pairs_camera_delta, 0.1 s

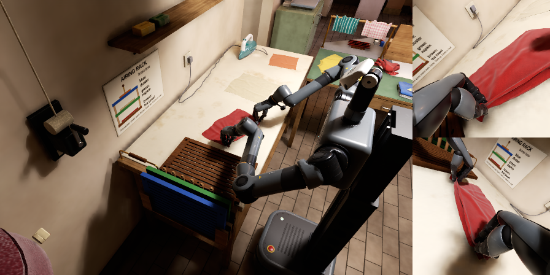R 316 -107 1579, -5 72 69, -100 -8 1, 0, tips 16 37 125, 24 50 125, 6 49 125, -13 47 121. L 126 20 1448, -3 70 71, 72 51 -47, 0, tips 16 -38 124, 24 -51 125, 6 -49 125, -13 -48 121. Base. Camera 1885, 0 -72 -69

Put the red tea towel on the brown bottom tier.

R: position x=-3 y=-17 z=-13 rotation rx=+0.0 ry=+0.3 rz=-0.4 thumb thumb_x=+5 thumb_y=+33 thumb_z=-16 index index_x=-1 index_y=-19 index_z=-9 middle middle_x=+0 middle_y=-10 middle_z=-5 ring ring_x=-1 ring_y=+1 ring_z=+0 | L: position x=-2 y=-18 z=-12 rotation rx=-0.4 ry=+0.3 rz=-0.2 thumb thumb_x=+5 thumb_y=-32 thumb_z=-15 index index_x=-2 index_y=+19 index_z=-9 middle middle_x=+0 middle_y=+11 middle_z=-6 ring ring_x=+0 ring_y=-1 ring_z=+0 | base forward=+0 left=+0 turn_left=+0.0
